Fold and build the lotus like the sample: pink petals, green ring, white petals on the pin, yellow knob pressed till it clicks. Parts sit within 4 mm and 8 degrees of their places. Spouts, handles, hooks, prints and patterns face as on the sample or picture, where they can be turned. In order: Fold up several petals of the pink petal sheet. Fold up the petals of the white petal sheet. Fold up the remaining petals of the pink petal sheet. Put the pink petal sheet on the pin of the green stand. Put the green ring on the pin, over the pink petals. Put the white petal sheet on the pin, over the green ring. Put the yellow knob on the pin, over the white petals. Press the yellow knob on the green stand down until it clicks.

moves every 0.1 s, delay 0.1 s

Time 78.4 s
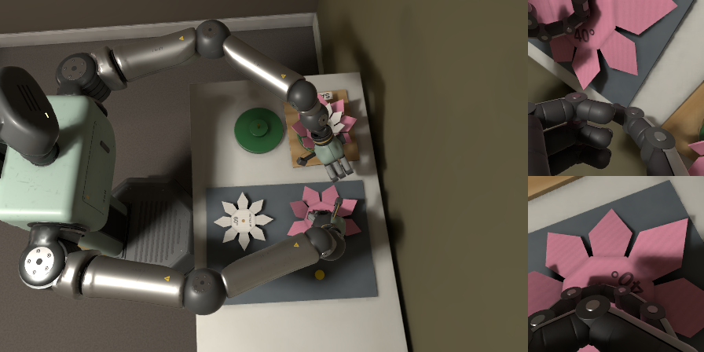C572 R545815318513586550597500475000t500477638i523460543m500487640r477460540e462736260 L552800348539583460474552582000t500500645i523489608m500489608r477489608e461734419

L509506497499504498500
Rt500520496 L516511494498506495500
L522515489498508493500
Rt500520497 L525520482498512491500
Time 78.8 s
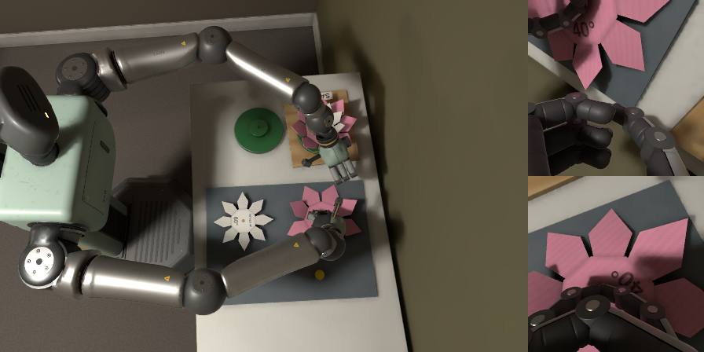C572 R545815318513586550597500475000t500477638i523460543m500487640r477460540e462736260 L558804346540580455484554582000t500500645i523489608m500489608r477489608e463738413

L524522475497513489500
L518521473497512490500
Rt500517498 L511517473497510492500
L505511479498507494500
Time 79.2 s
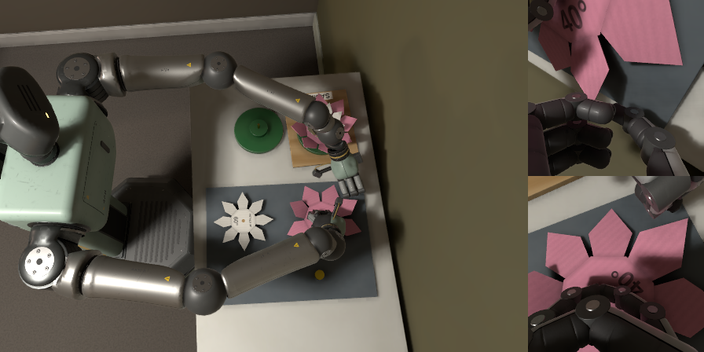C572 R545815318513586550597500475000t500477638i523460543m500487640r477460540e462736260 L567814333541572443508559580000t500500645i523489608m500489608r477489608e465746399

L502507487499504495500
L500503494
L499500499500501499500
L498499500
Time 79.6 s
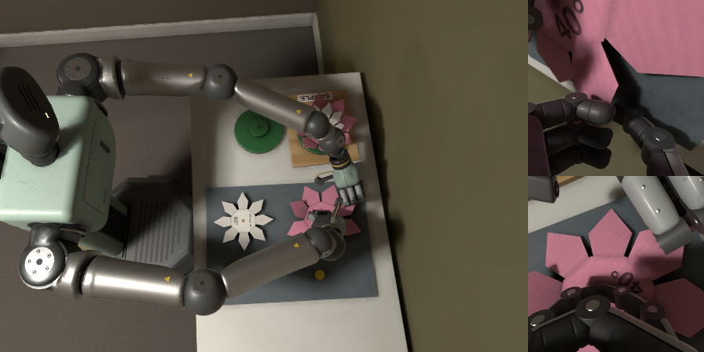C572 R545815318513586550597500475000t500477638i523460543m500487640r477460540e462736260 L568815331541570442513559580000t500500645i523489608m500489608r477489608e465748395

hold
hold
hold
L498500501
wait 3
L489499497
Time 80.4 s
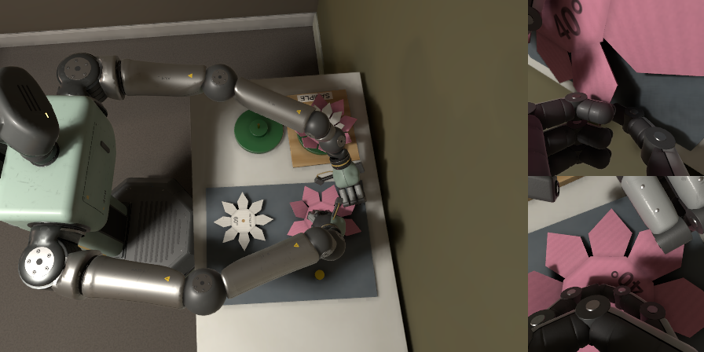C572 R545815318513586550597500475000t500477638i523460543m500487640r477460540e462736260 L568815331541570442513559580000t500500645i523489608m500489608r477489608e465748395

L480497494500499500500e500497525
L481486496e500490524
L485477498
L487478497
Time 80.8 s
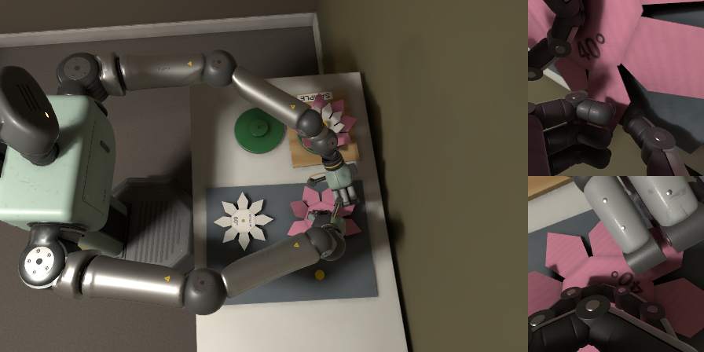C572 R545815318513586550597500475000t500477638i523460543m500487640r477460540e462736260 L561810329542570442512559580000t500500645i523489608m500489608r477489608e464744407

L486485495
L490492496
L499497500
L515499505
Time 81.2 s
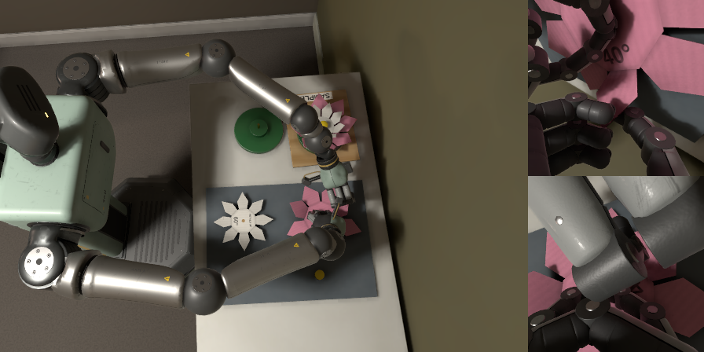C572 R545815318513586550597500475000t500477638i523460543m500487640r477460540e462736260 L559806328542570442512559580000t500500645i523489608m500489608r477489608e464742410

L528498509
L527487509
L519477507
L508481504
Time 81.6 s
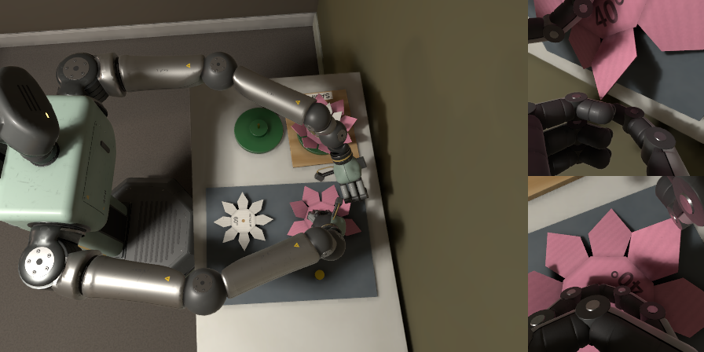C572 R545815318513586550597500475000t500477638i523460543m500487640r477460540e462736260 L569800332542570442512559580000t500500645i523489608m500489608r477489608e466740398

hold
hold
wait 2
R498503499
R498502499
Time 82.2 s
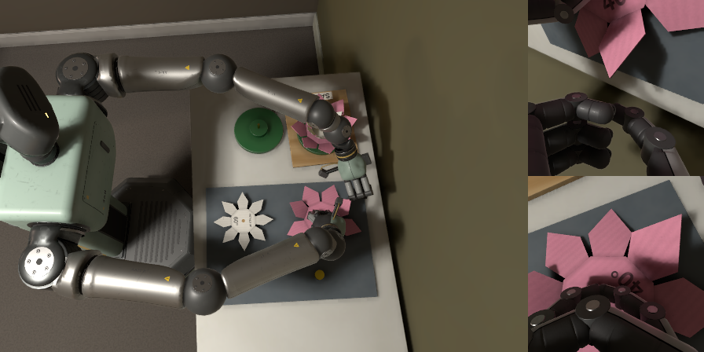C572 R545815318513586550597500475000t500477638i523460543m500487640r477460540e462736260 L569800332542570442512559580000t500500645i523489608m500489608r477489608e466739397

R498499499m500514381
R498496498
R498491495 L498496501
R498487492500499499500 L496493501
R499487490500498500500 L492489503502500502500
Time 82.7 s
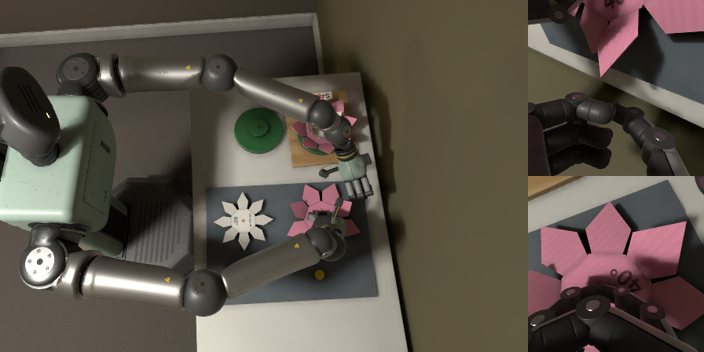C572 R545812316513586550597500476000t500476639i523460543m500487640r477460540e462734258 L569799332542570442512559580000t500500645i523489608m500489608r477489608e466738398

R499488490500498500500 L487486506503499503500
R499491491 L479486507505498504500
R498494492500499500500 L471490509507498506500
R498496495 L463496506509498508500
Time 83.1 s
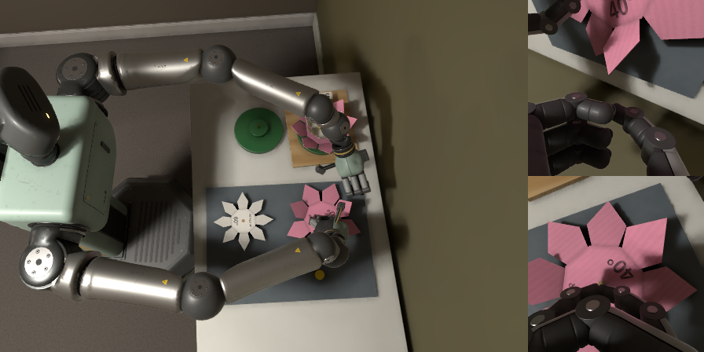C572 R545809312512586550597500478000t500476639i523460543m500487640r477460540e462732257 L563794334539575447508554583000t500500645i523489608m500489608r477489608e465732405

L459503505510497509500e497486510
L455508503510497509500e497488509
L455511503510498509500e498492505
L457513506510498509500e499495501
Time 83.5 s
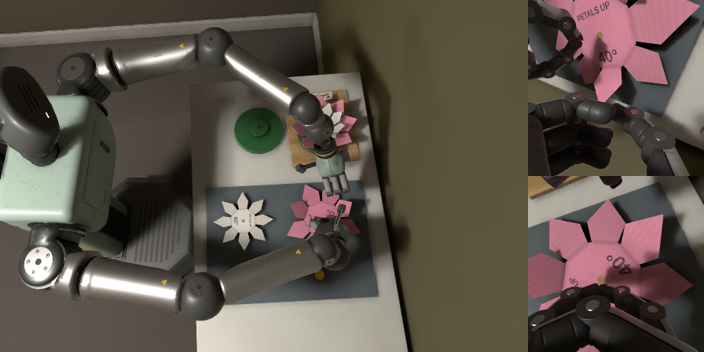C572 R545808311511586550598500478000t500476639i523460543m500487640r477460540e462732257 L545796336531586460498542591000t500500645i523489608m500489608r477489608e463727411

L461512510510497509500
L465511518510497509500
L470510525510498509500
L474511533510498509500
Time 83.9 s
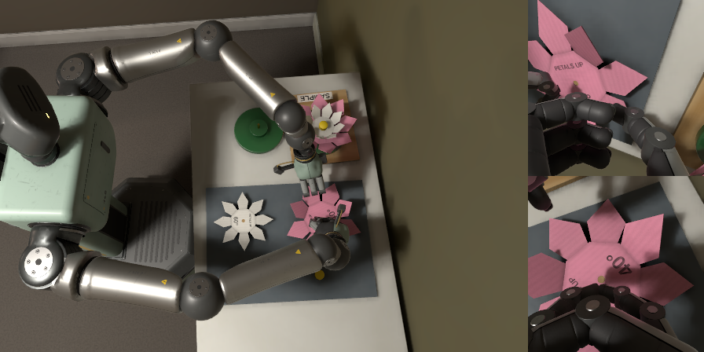C572 R545808311511586550598500478000t500476639i523460543m500487640r477460540e462732257 L529802343521594475490528596000t500500645i523489608m500489608r477489608e462725413

L476511537510497509500e498491503
L478511539510497509500e497483500
L479510538510497509500e497483498
L481509533509498508500e497484496
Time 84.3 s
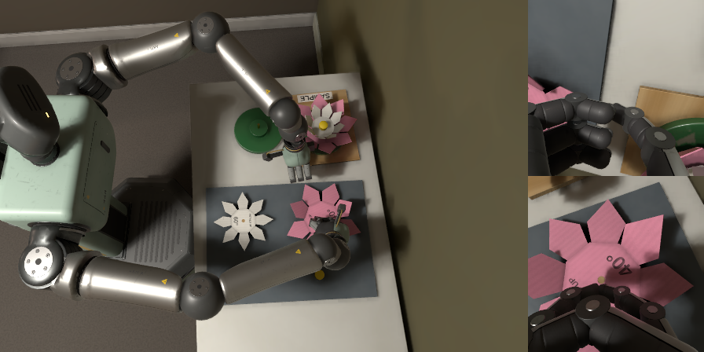C572 R545808312511586550598500478000t500476639i523460543m500487640r477460540e462732257 L518808361507599491483510598000t500500645i523489608m500489608r477489608e460719416

L485507527507498506500e498488496
L489504519505499504500e500496497
L493503512503499503500
L496501506
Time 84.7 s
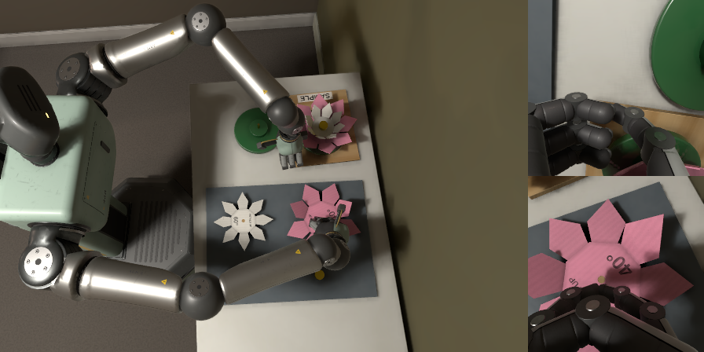C572 R545808312511586550598500478000t500476639i523460543m500487640r477460540e462732257 L513810370500600499480501598000t500500645i523489608m500489608r477489608e459716417

L498500502501500501500
hold
R498499500
hold
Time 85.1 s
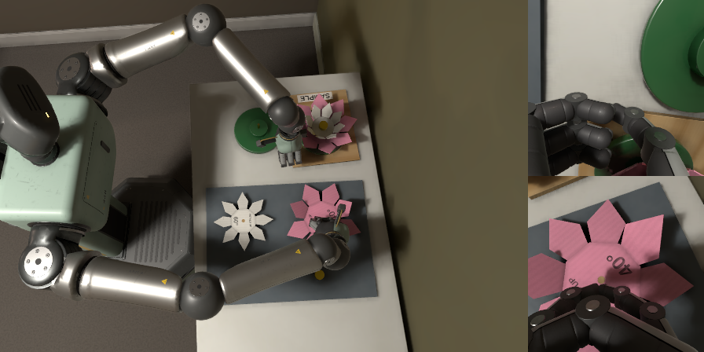C572 R545808312511586550598500478000t500476639i523460543m500487640r477460540e462732257 L513811370499600500480500598000t500500645i523489608m500489608r477489608e459716416

hold
L499499499
hold
hold
hold
